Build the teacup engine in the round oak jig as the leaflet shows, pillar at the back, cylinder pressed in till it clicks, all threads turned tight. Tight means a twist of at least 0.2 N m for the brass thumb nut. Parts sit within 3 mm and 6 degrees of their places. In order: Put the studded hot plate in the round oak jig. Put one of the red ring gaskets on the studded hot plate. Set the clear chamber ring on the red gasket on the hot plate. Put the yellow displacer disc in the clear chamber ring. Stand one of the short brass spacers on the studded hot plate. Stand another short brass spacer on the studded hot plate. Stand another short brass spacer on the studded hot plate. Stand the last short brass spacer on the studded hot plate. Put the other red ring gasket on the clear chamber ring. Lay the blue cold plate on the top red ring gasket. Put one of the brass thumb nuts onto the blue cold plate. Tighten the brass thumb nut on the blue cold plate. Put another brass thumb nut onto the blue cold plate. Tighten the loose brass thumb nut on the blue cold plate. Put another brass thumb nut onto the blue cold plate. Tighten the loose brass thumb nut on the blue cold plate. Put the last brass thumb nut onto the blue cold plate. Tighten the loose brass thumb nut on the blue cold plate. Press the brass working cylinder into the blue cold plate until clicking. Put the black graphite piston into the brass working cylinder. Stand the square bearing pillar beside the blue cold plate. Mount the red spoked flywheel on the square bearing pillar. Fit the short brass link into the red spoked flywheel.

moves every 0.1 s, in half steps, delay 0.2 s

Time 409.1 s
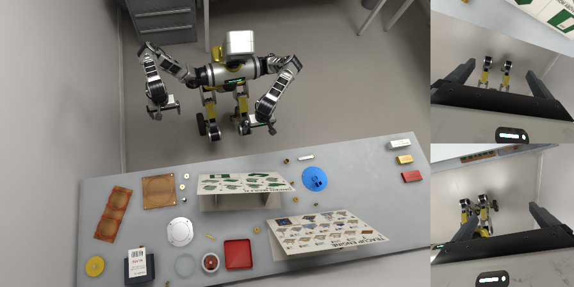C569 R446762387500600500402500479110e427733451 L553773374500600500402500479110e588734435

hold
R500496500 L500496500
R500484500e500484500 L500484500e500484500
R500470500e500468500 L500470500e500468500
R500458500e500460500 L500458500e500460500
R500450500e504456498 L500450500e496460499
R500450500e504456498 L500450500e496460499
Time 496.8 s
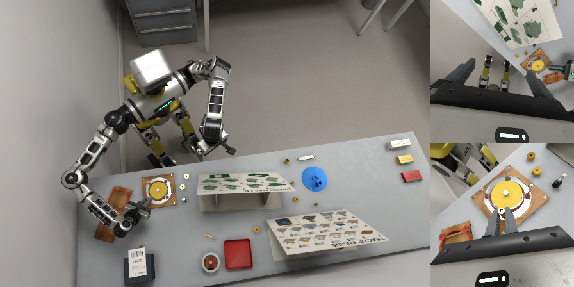C569 R421817300527570566593500463012e355764311 L500744337500600500422500437110e505705407

R500512500
R500510500
R500510500
R500510500
R501510498
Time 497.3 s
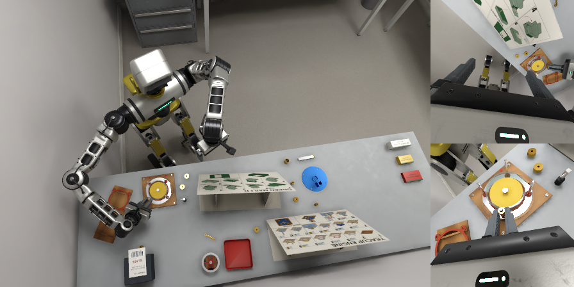C569 R421820300527570566593500463012e356765311 L500744337500600500422500437110e505705407

R501512498
R500512500
R498510499
R498510499
R500508500
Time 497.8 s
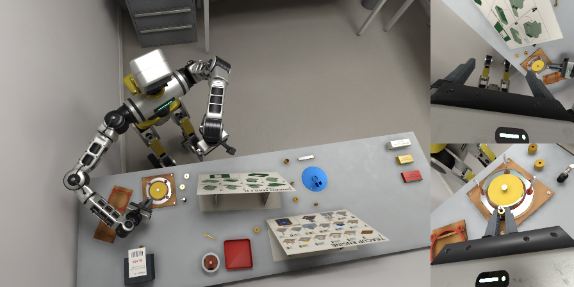C569 R421823300527570566593500463012e356766311 L500744337500600500422500437110e505705407

hold
hold
R500502500500500500510
hold
hold
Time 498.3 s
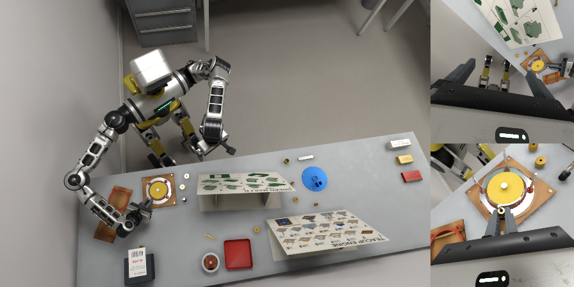C569 R421825300527570566593500463022e356766311 L500744337500600500422500437110e505705407

hold
R500484500
R500458500
R500442500500502503500e490478503
R501444498500508507500
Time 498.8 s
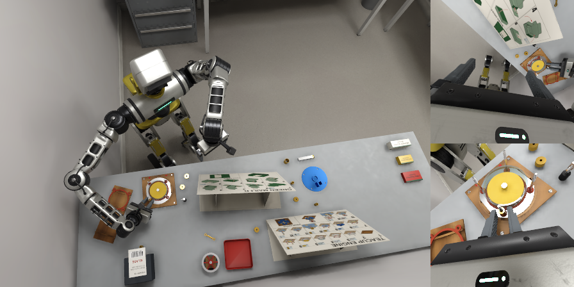C569 R421820300527570566593500463022e356765311 L500745337500600500422500437110e505705407

R500454500501516516500
R502466501504526525500
R506472502504534535508
R511472506505542541500
R516472512503548542500
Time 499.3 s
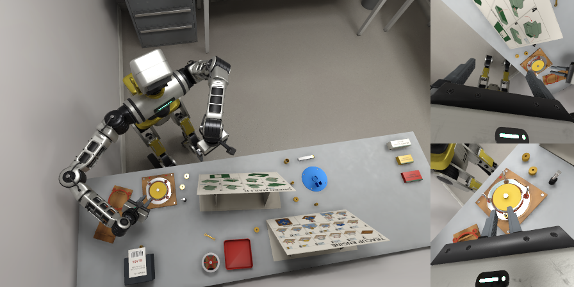C569 R422809300525574562582517446030e354761312 L500744337500600500422500437110e505705407

R521474515504552545500
R524478518504556545500
R527484520502558544500e507482498
R529486521502558541500e511480496
R530484520500558540500e515482494
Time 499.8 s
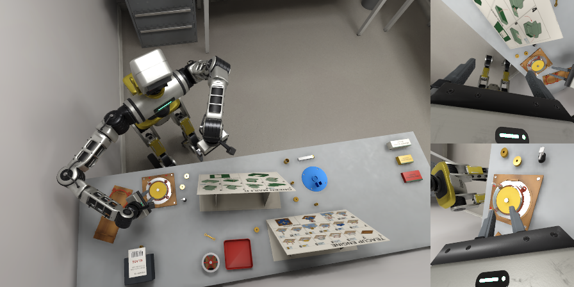C569 R428802304521582553533545417030e354757312 L500744337500600500422500437110e505705407

R527484520501560538500e518482493
R527486520501560536500
R527486520501562536500
R527484520499562534500
R529484519498564533500
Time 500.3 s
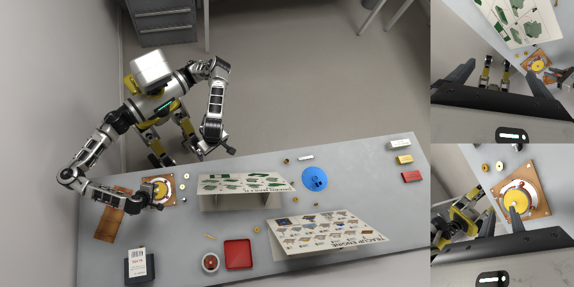C569 R435799309518589543474546415030e358752310 L500745337500600500422500437110e505705407

R529484521497564530500e526470495
R527484520497564528500
R529484519497566528500
R529486519495566526500
R529484521495566524500
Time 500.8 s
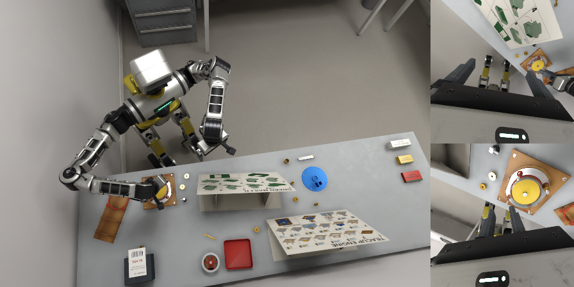C569 R443794315513594531419528448030e365745309 L500744337500600500422500437110e505705407

R527484520495568521500e533462502
R527484520495568521500e534456505
R527484520493568520500
R530484520492568517500
R529484519491570516500
